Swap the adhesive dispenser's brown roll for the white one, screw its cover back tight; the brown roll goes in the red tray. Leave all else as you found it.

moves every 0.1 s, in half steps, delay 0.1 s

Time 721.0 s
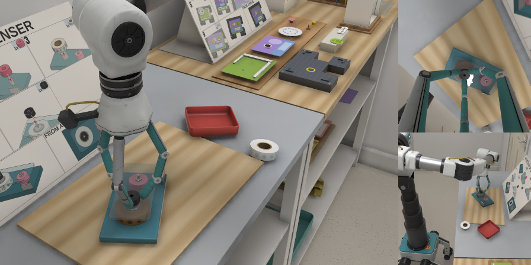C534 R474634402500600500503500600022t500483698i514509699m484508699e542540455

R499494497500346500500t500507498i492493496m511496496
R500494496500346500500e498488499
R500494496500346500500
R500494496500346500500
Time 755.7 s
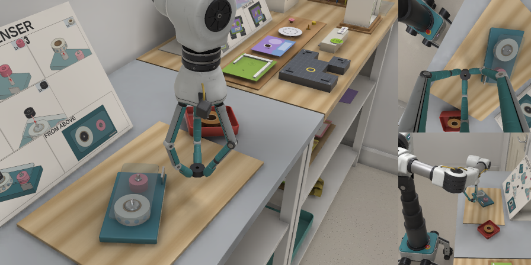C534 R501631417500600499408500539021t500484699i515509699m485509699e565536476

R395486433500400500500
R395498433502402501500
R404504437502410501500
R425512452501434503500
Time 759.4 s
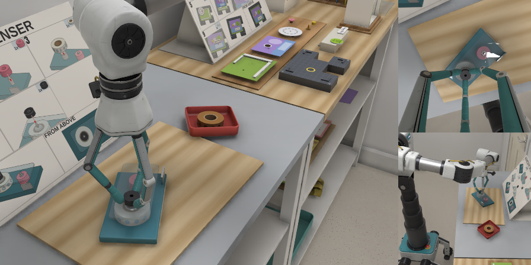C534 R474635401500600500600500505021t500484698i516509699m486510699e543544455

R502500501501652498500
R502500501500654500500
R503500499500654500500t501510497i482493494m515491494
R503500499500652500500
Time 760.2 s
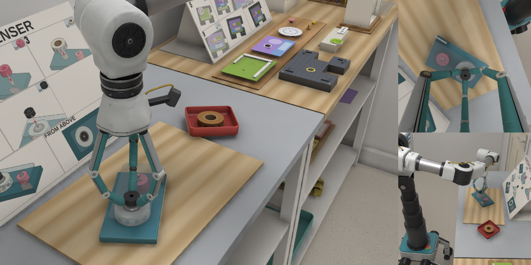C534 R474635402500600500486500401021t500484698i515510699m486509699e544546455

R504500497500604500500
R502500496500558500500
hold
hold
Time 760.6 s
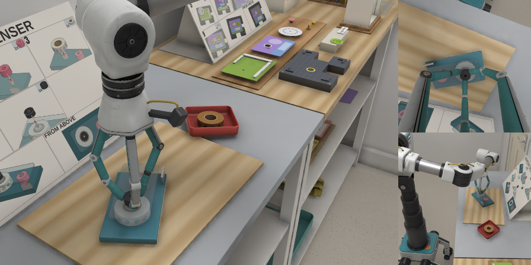C534 R475635402500600500429500430021t500484698i515510698m485509699e545548455

hold
hold
R500498496501494498500t500505499i491496497m508496497
R500498496501486498500t500501500i500500501m500500501
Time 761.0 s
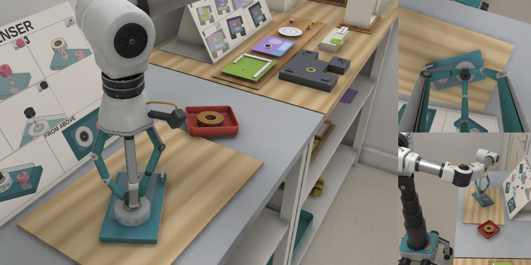C534 R475635402500600500426500432021t500484698i515510698m485509699e545548455

R500498496500462500500t500499500i501500500m499500500
R500498496500438500500t500499500i502501500m499501500
R500498496500402500500t500498499m499502499
R498498495500376500500t500498500i502501500
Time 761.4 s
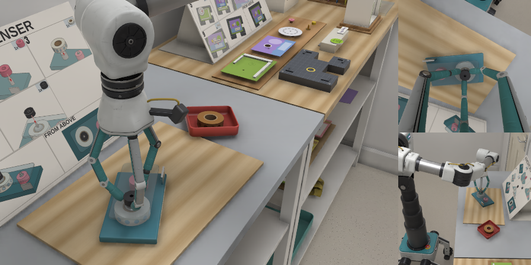C534 R475635402500600500444500417026t500482699i517511699m482509699e544548455

R500498496500358500500i501500500
R499498497500352500500
R501498498500350500500i499500500
R501498498500350500500t500499500i499500500m499500501
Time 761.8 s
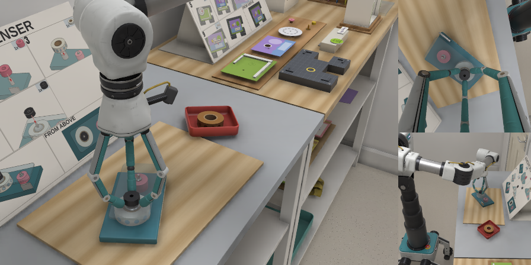C534 R474635402500600500521500402029t500480699i518511699m482511698e544546455

R502498496500350500500t500498500i501500500
R500496496499348502500m498500501
R500496496499348502500t500498500
R501498498500348500500t500499501i501500501
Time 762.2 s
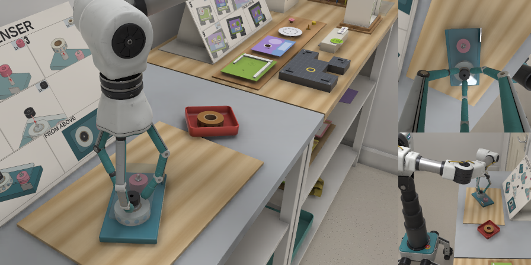C534 R474635401500600500588500453031t500478699i519511699m481511699e543545455

R501498498500350500500
R501500498500350500500
R501498498500350500500
R501498498500348500500
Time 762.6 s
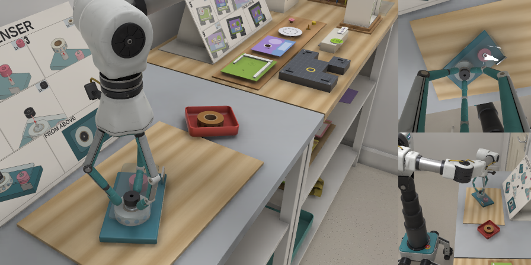C534 R474635402500600500593500537032t500477700i520512700m480511700e543543455

R499498497500348500500
R500498496500348500500t500499500
R502498496499350502500
R502498496499350502500
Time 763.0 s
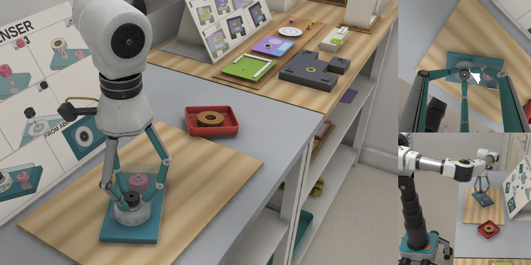C534 R474635402500600500531500595033t500477700i519512700m480511700e543542455

R501498498500350500500
R501498498500348500500
R499498497500348500500
R501498498500348500500
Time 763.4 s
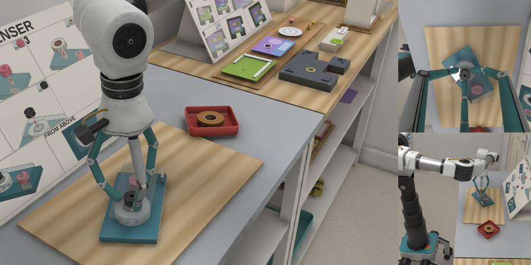C534 R474635401500600500447500585033t500477700i519512700m480511700e543541455

R501498498500350500500
R501498498500350500500
R501498498500350500500
R501498498500356500500
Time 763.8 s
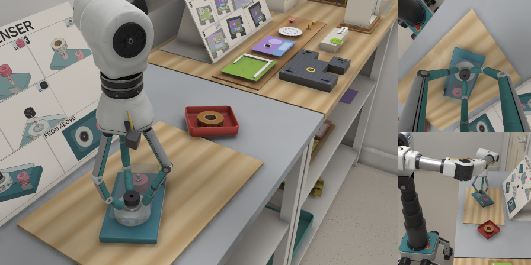C534 R474635402500600500401500515033t500477700i519512700m480511700e543541455

R501498498500396500500
hold
R500498496
hold
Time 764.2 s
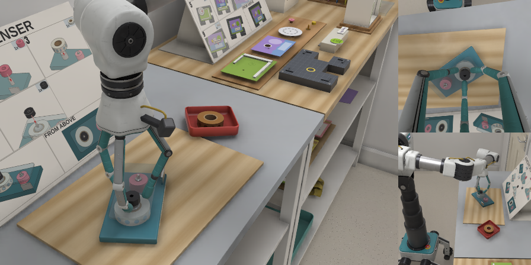C534 R474635402500600500408500461033t500477700i519512700m480511700e543540455

hold
hold
R501498498502506501500t500506500i495497500m505498500
R501498498502512501500
R501498498500526500500t500502499i498498499m502499499
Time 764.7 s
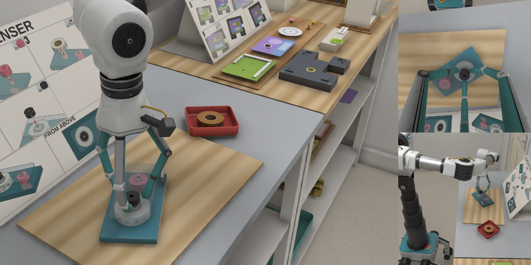C534 R474635402500600500408500460030t500478700i518511700m481511700e542540455

R501498498500546500500t500505498i493496497m506496498
R501500498500582500500t500509497i487493495m512493496e500498500
R501498498500616500500t500511497i484492495m515491495
R502498496500638500500t500508498i487494496m510492496
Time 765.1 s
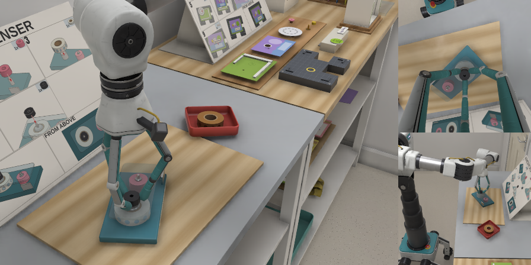C534 R474635402500600500401500484023t500483699i516508699m485510699e542540455

R502498496500648500500m509491496
R501498498500652500500
R501498498500654500500
R502498496500654500500
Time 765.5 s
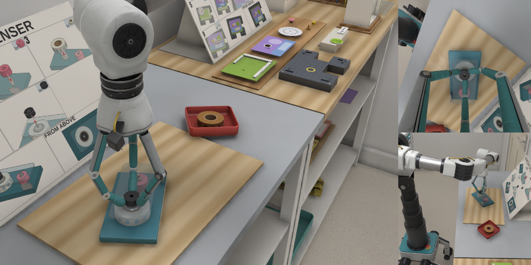C534 R474635402500600500421500561022t500483699i515508699m486510699e543540455

R502498496500654500500
R502498496500654500500
R502498496500654500500
R502498496500652500500
